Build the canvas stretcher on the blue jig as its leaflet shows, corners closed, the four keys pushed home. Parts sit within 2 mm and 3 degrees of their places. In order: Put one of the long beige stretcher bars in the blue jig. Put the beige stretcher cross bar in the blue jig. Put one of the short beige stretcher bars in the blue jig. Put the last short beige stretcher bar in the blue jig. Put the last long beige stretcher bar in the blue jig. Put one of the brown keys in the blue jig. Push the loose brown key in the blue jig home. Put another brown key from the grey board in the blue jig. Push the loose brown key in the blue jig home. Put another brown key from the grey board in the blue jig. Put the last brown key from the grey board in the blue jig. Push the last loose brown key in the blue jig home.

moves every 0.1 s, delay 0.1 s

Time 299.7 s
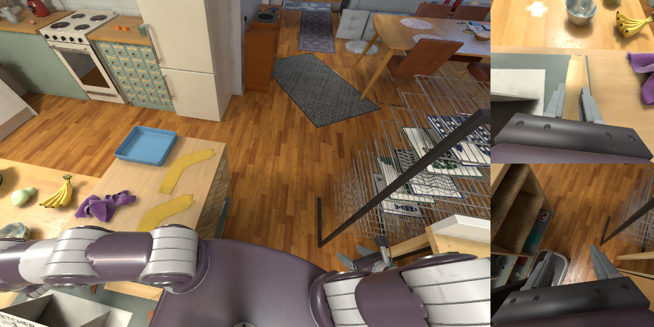C554 R592679284484582555596500529067e611563253 L322709277441576526542501591029e387603263

L541489532501520499500
L542489532501520500500
L542490531501520500500
L543490531500520499500
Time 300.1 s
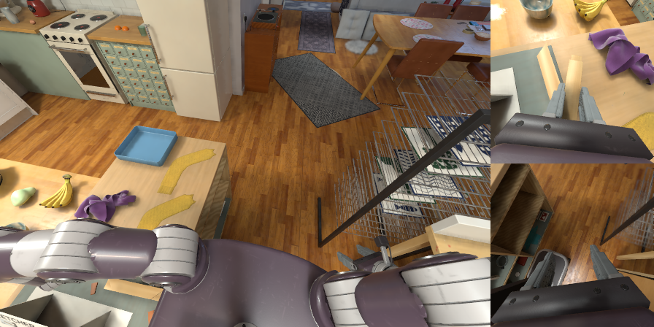C554 R592679284484582555596500529067e611563253 L339705290451576542566501575029e389595266

L543490531500520499500
L542490530501519500500
L543490530501519500500
L543490530500520499500
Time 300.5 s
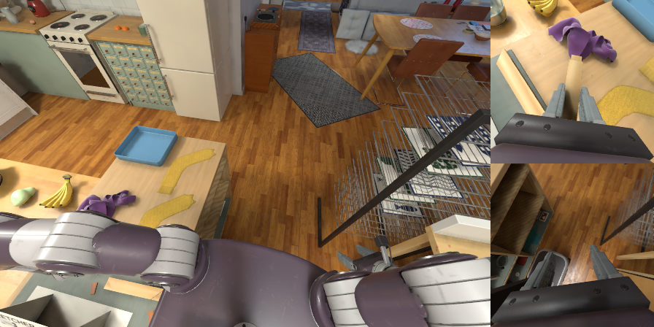C554 R592679284484582555596500529067e610563253 L357701303465577554585501553029e391588271

L543491529500520499500
L544492528501520499500
L545492527501520500500
L545493526501520500500
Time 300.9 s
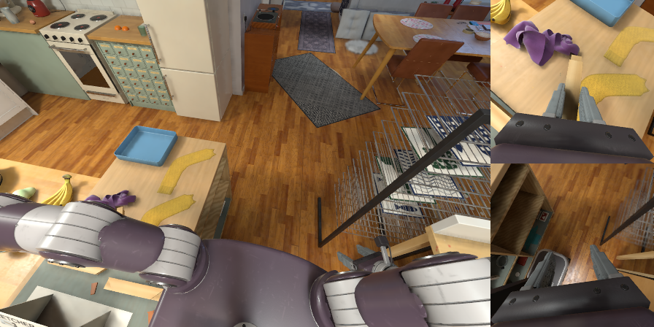C554 R592679284484582555596500529067e610563253 L376697315482577562596501527029e394584278

L544494525500519499500
L545494524500519499500
L546495523501520500500
L546496522501520500500
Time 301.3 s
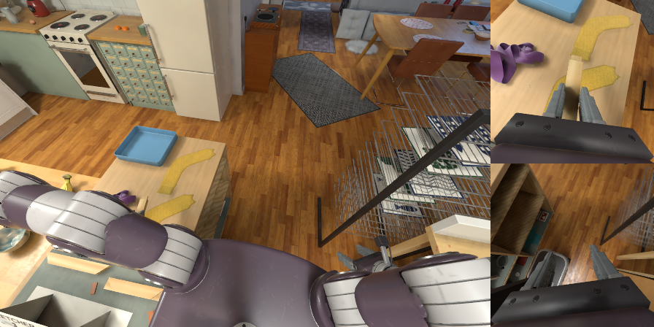C554 R592679284484582555596500529067e610563253 L395694326501577564600500498029e398581287

L546496522500519499500
L547497521500519499500
L547497520501520500500
L546498519501520500500
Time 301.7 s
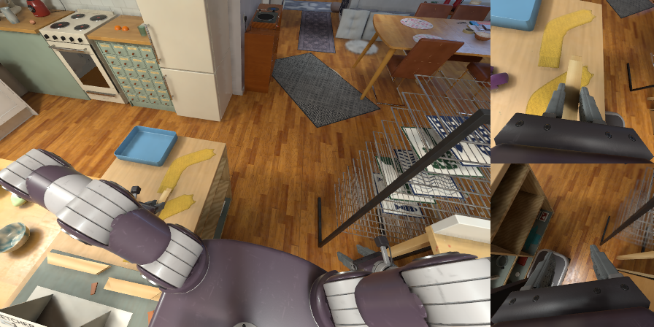C554 R592679284484582555596500529067e610563253 L415693335519577561595500470029e404579299

L547499517500519499500
L547499516500519499500
L548500516500520499500
L547501516501519499500
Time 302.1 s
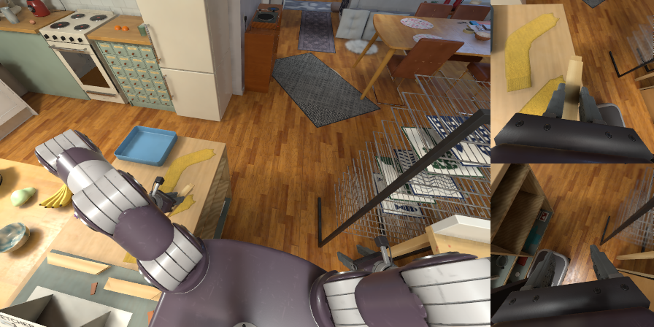C554 R592679284484582555596500529067e610563252 L435693343536577553582500443029e413579312

L547502515501519500500
L548502513500519500500
L548502512500519499500
L548503512501519499500
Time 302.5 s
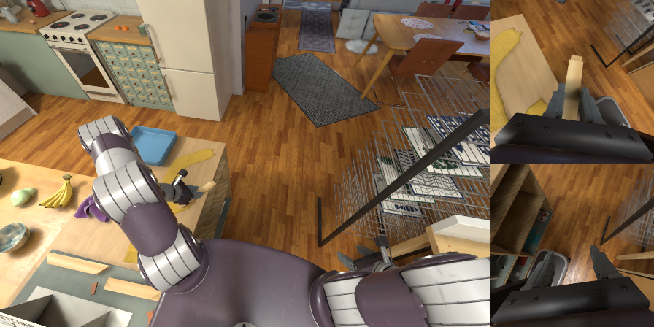C554 R592679284484582555596500529067e610563252 L455694349549577540563500422029e426580325

L547504511501519499500
L547504511500520500500
L547504510500519500500
L546503511501519499500
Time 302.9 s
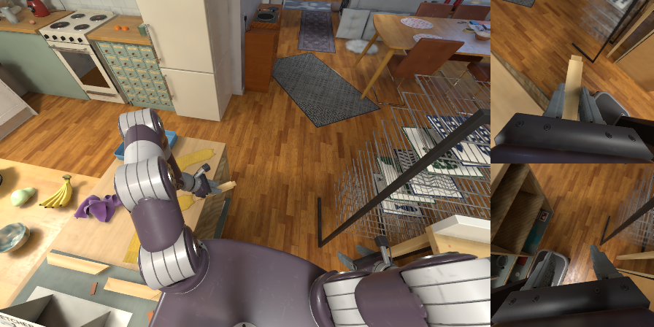C554 R592679284484582555596500529067e610563252 L476696355559577524537500407029e442583335

L547504511501519499500
L546504510500519500500
L546503510500519500500
L545503510500519499500
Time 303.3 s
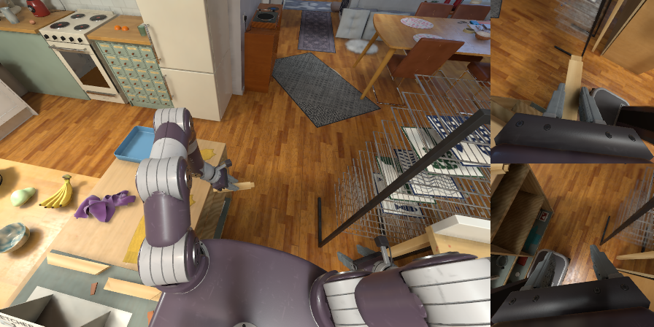C554 R592679284484582555596500529067e610563252 L496698360564577506510500400029e459586341

L542504509500517499500
L538503508501515499500
L528502506501512500500
L517501504500508500500
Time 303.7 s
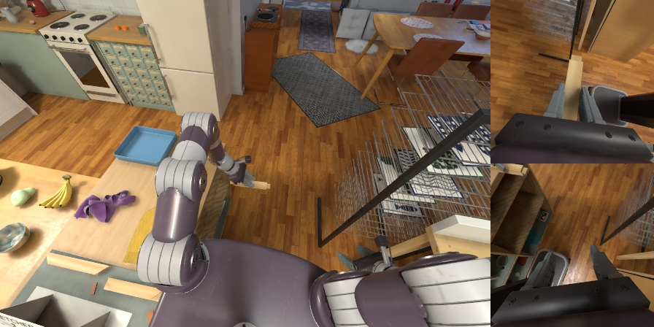C554 R592679283484582555596500529067e610563252 L514700364563577489483500401029e473592344

L508500502
hold
hold
hold
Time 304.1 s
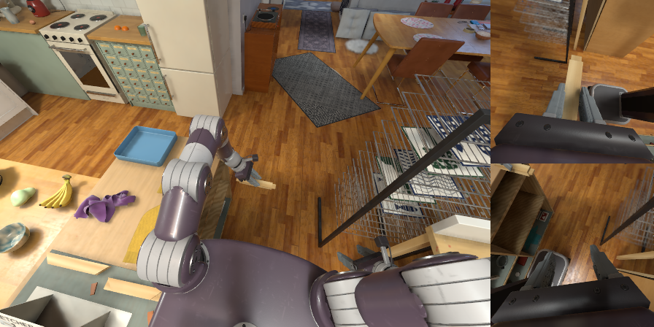C554 R592679283484582555596500529067e610563252 L519701365562577484476500403029e477595344

hold
L499499499
L498499499
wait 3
B499500500
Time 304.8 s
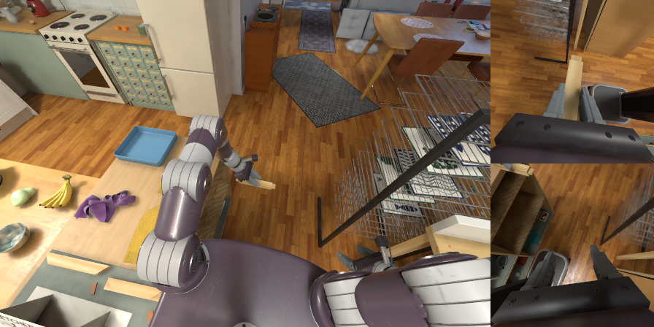C554 R592679283484582555596500529067e610563252 L519701365562577485476500403029e477595344

B496500500
B491500501
B486499501
B481499500
